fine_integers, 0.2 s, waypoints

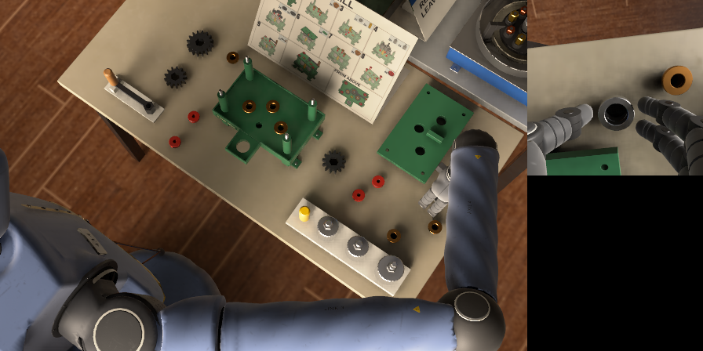R 769 -551 791, -1 0 -100, -99 17 1, 52, tips 0 -38 177, 15 36 178, -15 37 178. Base. Camera 196 -504 2509, 19 20 -96, 59 -81 -5
76930,-55074,79083,20208,-24025,-93,5249,0,-3833,17680,1517,3629,17819,-1517,3702,17801,0,0,0

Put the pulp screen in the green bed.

76946,-55055,79106,20212,-24029,-91,3317,0,-2633,17680,1517,2429,17819,-1517,2502,17801,3,-3,3
